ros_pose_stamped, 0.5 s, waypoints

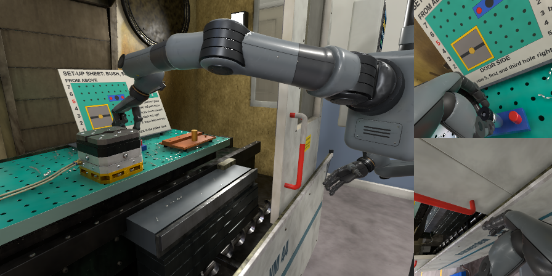R 214 -80 840, -37 92 -8, 78 27 -56, 96, tips 17 -13 122, 29 106 123, 6 107 125, -18 107 121. L 638 562 1028, -1 0 -100, -75 -66 1, 21, tips 18 -28 123, 25 -66 124, 6 -65 124, -14 -43 57. Base. Camera -203 789 1216, 81 -53 -25, -55 -83 -1
right_pose: {position: {x: 0.2139, y: -0.0803, z: 0.8398}, orientation: {x: -0.572, y: -0.460, z: -0.196, w: 0.650}}
right_gripper: {position: 0.0960}
right_thumb: {thumb_x: 0.0169, thumb_y: -0.0127, thumb_z: 0.1219}
right_index: {index_x: 0.0291, index_y: 0.1061, index_z: 0.1235}
right_middle: {middle_x: 0.0056, middle_y: 0.1071, middle_z: 0.1246}
right_ring: {ring_x: -0.0180, ring_y: 0.1069, ring_z: 0.1210}
left_pose: {position: {x: 0.6383, y: 0.5618, z: 1.0283}, orientation: {x: 0.912, y: -0.411, z: -0.002, w: 0.003}}
left_gripper: {position: 0.0210}
left_thumb: {thumb_x: 0.0175, thumb_y: -0.0279, thumb_z: 0.1232}
left_index: {index_x: 0.0252, index_y: -0.0659, index_z: 0.1244}
left_middle: {middle_x: 0.0056, middle_y: -0.0650, middle_z: 0.1240}
left_ring: {ring_x: -0.0135, ring_y: -0.0426, ring_z: 0.0566}
base: {forward: 0.0000, left: 0.0000, turn_left: 0.000}

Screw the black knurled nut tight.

right_pose: {position: {x: 0.2140, y: -0.0804, z: 0.8398}, orientation: {x: -0.572, y: -0.461, z: -0.197, w: 0.650}}
right_thumb: {thumb_x: 0.0168, thumb_y: -0.0127, thumb_z: 0.1219}
right_index: {index_x: 0.0291, index_y: 0.1059, index_z: 0.1235}
right_middle: {middle_x: 0.0056, middle_y: 0.1070, middle_z: 0.1246}
right_ring: {ring_x: -0.0180, ring_y: 0.1068, ring_z: 0.1211}
left_pose: {position: {x: 0.6395, y: 0.5615, z: 1.0278}, orientation: {x: 0.997, y: 0.081, z: -0.001, w: -0.002}}
left_gripper: {position: 0.0236}
left_thumb: {thumb_x: 0.0181, thumb_y: -0.0269, thumb_z: 0.1231}
left_index: {index_x: 0.0252, index_y: -0.0666, index_z: 0.1240}
left_middle: {middle_x: 0.0056, middle_y: -0.0663, middle_z: 0.1237}
left_ring: {ring_x: -0.0135, ring_y: -0.0413, ring_z: 0.0571}
